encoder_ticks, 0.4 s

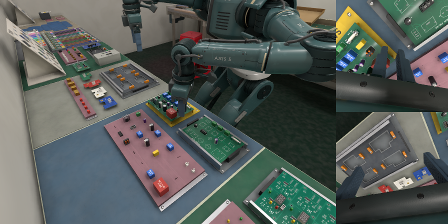R joints 98 14 -83 80 -84 100 -113, 485 -22 205, 0 0 -100, 0 100 0, 110. L joints 83 71 -89 115 86 -85 9, 399 319 66, 1 -1 -100, 58 82 0, 17. Torso joints 337. Base. Camera 572 768 454, -20 -75 -63, -96 29 -4
3166,2209,1107,2960,1096,3191,764,110,2997,2856,1033,3358,3024,1078,2151,17,337,0,0,2048

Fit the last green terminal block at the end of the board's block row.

3166,2209,1107,2960,1097,3191,764,110,2997,2642,1051,3150,3017,1054,2511,17,337,0,0,2048
